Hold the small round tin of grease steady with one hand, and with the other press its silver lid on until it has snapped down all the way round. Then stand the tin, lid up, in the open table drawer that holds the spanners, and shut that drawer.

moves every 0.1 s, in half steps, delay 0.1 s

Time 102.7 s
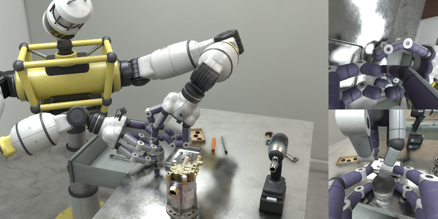C525 R484713622591541491490500401058t529458735i529541734m471545735r471455735e296712611 L486707622444583506418444509000t500500735i529482673m471482673r471518673e571637728

Rr500516496 L499526502
R500500500m500484496 L502522501
Rm500483496r500517496 L502520501
L500528500
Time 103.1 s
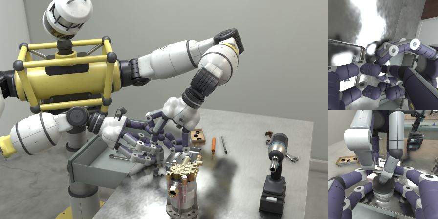C525 R484713622591541491490500401058t529458735i529541734m471545735r471455735e296712611 L486710622444583505418444509000t499502735i529482673m471482673r471518673e571636729

Rm500482496r500518496 L500530500
Rm500481496 L499536502t501496499
L497540501
Rm500480496r500519496 L496540503t502493498
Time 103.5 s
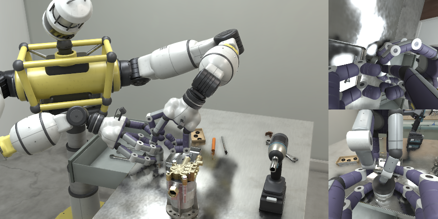C525 R484713622591541491490500401058t529458735i529541734m471545735r471456735e296712611 L486711622443582505418443509000t499505736i529482673m471482673r471518673e571637729

Rm500479495 Lt502491497
Rr500520495 L495540502503500495500t502490497
Rm500478495 Lt502488497
Rm500477495r500521495
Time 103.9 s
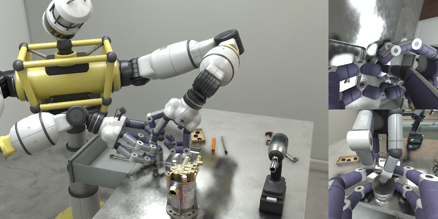C525 R484713622591541491490500401058t529458735i529541734m471545735r471456735e296712611 L486711621442581505419442509000t499505736i529482673m471482673r471518673e571638729

Lt502487496
Rm500476494 Lt503486496
Rm500475494r500522495 Lt503485495
hold
Rm500474494r500523495 Lt503484495
Lt504484494
Rm500473494 Lt504483494
Rm500472493r500524494 L499542502
Lt504483494
Rm500471493r500525494
Lt505482493
Rm500470492r500526494
Lt505481493
Rm500469492r500527494
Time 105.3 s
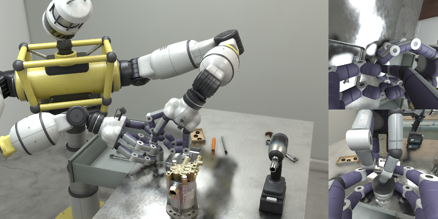C525 R484713622591541491490500401058t529458735i529541734m471545735r471456735e296712611 L486711622442581505419442509000t499502735i529482673m471482673r471518673e571638729

Rm500469491r500527493 Lt505481493
Rm500468491
Rr500528493
Rm500467491
Rm500467490r500529492 Lt506480492
Rm500466490
hold
Rr500530491
Rm500465489
Lt506480493
Rm500464489r500531491
hold
Rm500463488
Rr500532490
Rm500462487
Rr500533490 Lt506480492
Rm500461487
hold
Rm500460486r500534489
hold
Rm500459486
Rr500535489
hold
Rm500458485r500536488
hold
Rm500457485
hold
Rm500456484r500537487
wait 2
Rm500455483r500538487 L502538501
L502526501
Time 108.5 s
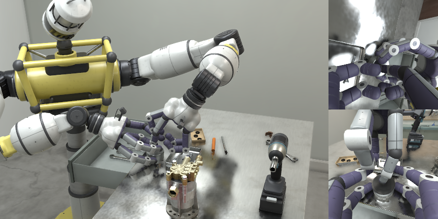C525 R484713622591540490490500401058t529458735i529541734m471545735r471456735e296712611 L486711622442581505419442509000t500500735i529482673m471482673r471518673e571638729

L501506498t506480492
Rt500494500i500507500m500460485r500532488 L501480498
Rt500485500i500515501m500470488r500523491 L504446497
Ri500514500m500473488r500521491 L506416501t499501500e489472503
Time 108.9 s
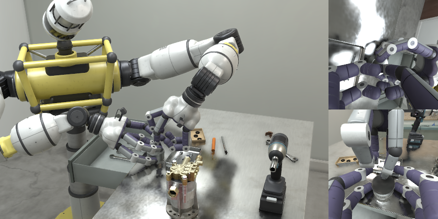C525 R484713622591540491490500401064t529455735i529545734m471543734r471454734e296712611 L486708622444582506418443509000t506482728i529482673m471482673r471518673e570636729

Rm500477490r500521492 L520408506t495515506e494476511
Rm500481492r500520493 L541422513t495517507e499484518
Rm500484495r500519495 L568440521t496513505
Rm500486496r500517496 L588454527
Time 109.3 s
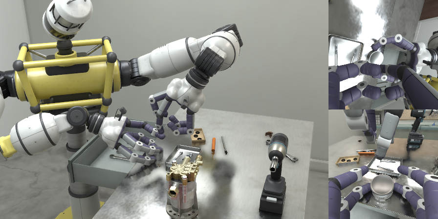C525 R484713622591541491490500401087t529443735i529556734m471542731r471452732e296712611 L494689624445583505417444509000t501498734i529482673m471482673r471518673e570631734

R503498499501504507500m500488497r500515497 L602460530
R504496500503508515500m500491498r500513497 L602464530
R509490500506512523500m500493499r500511498 L604464531e514512525
R509488500504514530500m500496500r500510499 L601466532
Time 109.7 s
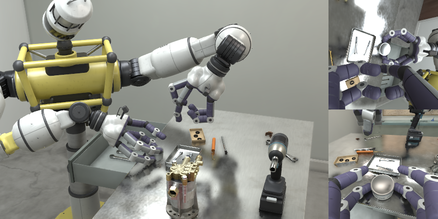C525 R485712622588546488486501401087t529443735i529556734m471543731r471453732e299709610 L512681630444582504418443509000t500500735i529482673m471482673r471518673e573633740

R510488499504516534500m500498501r500508500 L599466531
R510488499506516535500m500500501r500505500 L591468529
R509490500504514530500m500501501r500502500 L568476521
R505492498502510522500m500502501r500500501 L545488513
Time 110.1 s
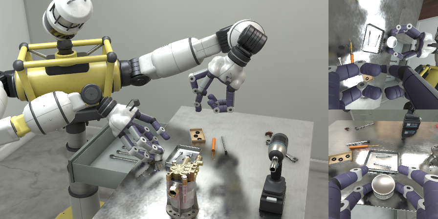C525 R486711621574565482476501403087t529443735i529556734m471547733r471455733e312692610 L532674636443582504418443509000t500500735i529482673m471482673r471518673e575635746

R503496499501506512500m500503501r500497501 L521494507
Rm500504501r500496501 L508498502
Rm500505501r500494501
Rm500505500r500494501
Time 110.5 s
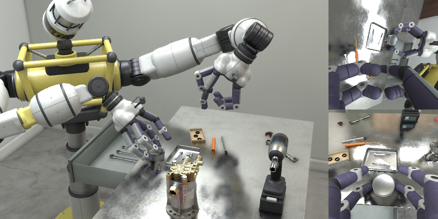C525 R486710621568571480472500404088t529443735i529556734m471551735r471451734e319684611 L536673637444583505418444509000t500500735i529482673m471482673r471518673e575634746

Rm500505500r500494500
Rr500495500
R504502497
R508502498t500504500i500497500m500496500r500504500
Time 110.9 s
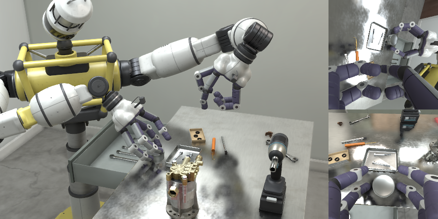C525 R486710621568571480472500404088t529443735i529556734m471556735r471444734e319684611 L536673637444583506417444509000t500500735i529482673m471482673r471518673e575634746

R508500498t500512500i500488500m500488500r500512500
Rt500512500
Rt500502500i500498500m500497500r500502500
Rt500502499i500496499m500493498r500506498
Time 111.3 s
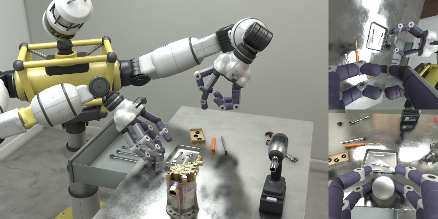C525 R488710621568571480472500404067t529454735i529547734m471549735r471451735e320684612 L536673637445583506417444509000t500500735i529482673m471482673r471518673e575634746

Rt500506498i500490498m500487497r500513497
Rt500511497i500483496m500481495r500519495
Rt500509498r500519496
R500500500t500503499i500494498m500484496r500517496
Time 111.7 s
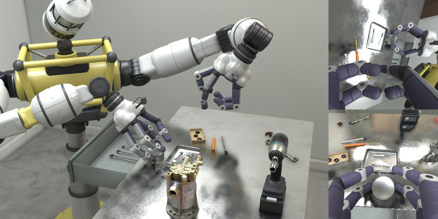C525 R488710621568571480472500404046t529462732i529534731m471547734r471452734e320684612 L536673637444583506417444509000t500500735i529482673m471482673r471518673e575634746

Rt500494503i500510504m500497501r500504501
Rm500496501r500505501
R500498500m500495500
R500494500m500493499r500507499
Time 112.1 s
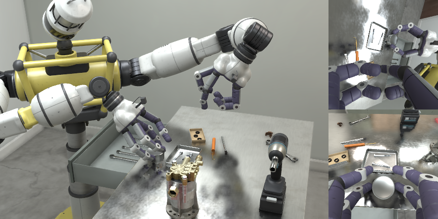C525 R488710621568571480472500404059t529457735i529542734m471548735r471452735e320684612 L536673637444583506417444509000t500500735i529482673m471482673r471518673e575634746

R500484500m500492499r500508499
R500474500m500491499
R500470500m500491499r500509499
R502474501m500490498r500510498
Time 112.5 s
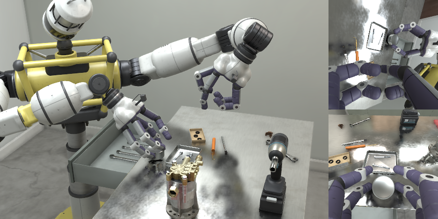C525 R488706621568571480472500404061t529457735i529543735m471548736r471452736e321681612 L536673637444583506417444509000t500500735i529482673m471482673r471518673e575634746

R502486501m500489498r500511498
Rr500512498
Rm500488497r500512497
Rm500487497r500513497
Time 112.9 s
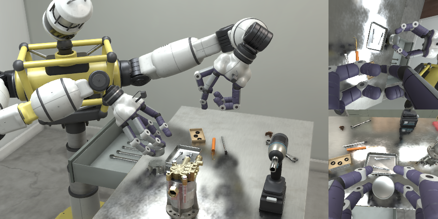C525 R488704621568571480472500404061t529457735i529543735m471548736r471452736e321680612 L536673637444583506417444509000t500500735i529482673m471482673r471518673e575634746

R497498501m500486497r500514497
R492496507m500486497r500514497
R483496516m500485497r500515497
R467494532m500485496r500516496
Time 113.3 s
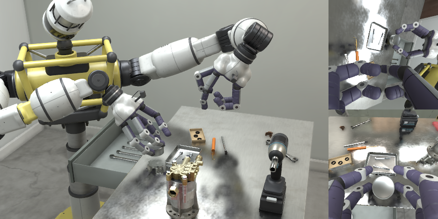C525 R487704622568570480472500404061t529457735i529543735m471547735r471452736e320680612 L536673637444583506417444509000t500500735i529482673m471482673r471518673e575634746

R449494548m500484496
R436494563502504501500m500483496r500517496
R428498575502506501500r500518496
R424502582501508503500m500482496r500518495
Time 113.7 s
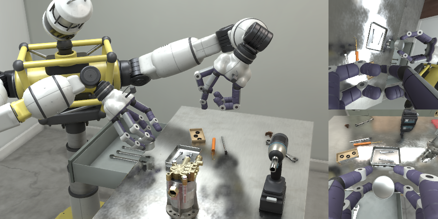C525 R476703632568570479470500405061t529457735i529543735m471547735r471453735e314680610 L536673637444583506418444509000t500500735i529482673m471482673r471518673e575634746

R425508584501508503500m500481496r500519495
R427516581503510504500m500480495
R430526571502508505500r500520495
R435546561502506505500m500479495
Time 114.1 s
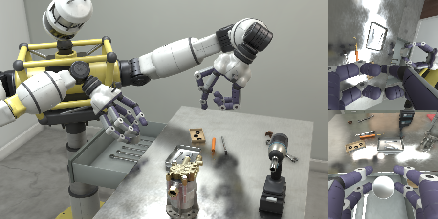C525 R460705649567569474463500407061t529457735i529543735m471547735r471453735e308678609 L536673637444583506418444509000t500500735i529482673m471482673r471518673e575634746

R444562545503504504500r500521495
R457584529m500478494r500522494 L500500500
R471594516m500477494
R483602507r500523494
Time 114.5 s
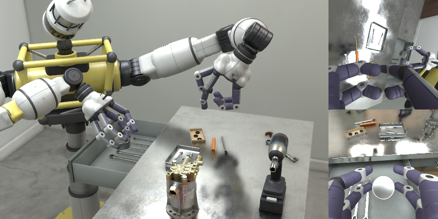C525 R449719657566569472461500408061t529457735i529543735m471547735r471453735e304684608 L536673637444583506418444509000t500500735i529482673m471482673r471518673e575634746

R491602504m500476494
R497590501r500524494
R497578501501500503500m500475494r500525494
R497556501m500475493r500525493
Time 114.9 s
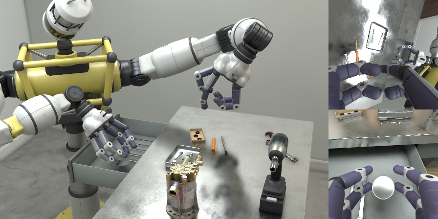C525 R447739658566570472461500408061t529457735i529543735m471547735r471453735e301697609 L536673637444583506417444509000t500500735i529482673m471482673r471518673e575634746

R499540502m500474493r500526493
R500526500m500473493
R500516500r500527493
R498510499m500472493
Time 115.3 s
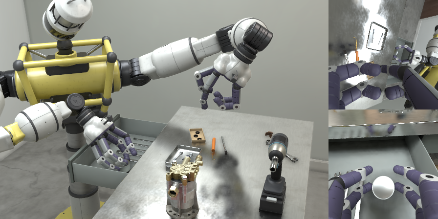C525 R447748658566570472461500408061t529457735i529543735m471547735r471453735e300703609 L536673637445583506417444509000t500500735i529482673m471482673r471518673e575634746

R498506499r500528493
Rm500471492r500529492
R500506500
Rm500470492r500530492
hold
Rt500496500i500504500m500473492r500527492
R500504500t500484500i500516500m500486495r500515495
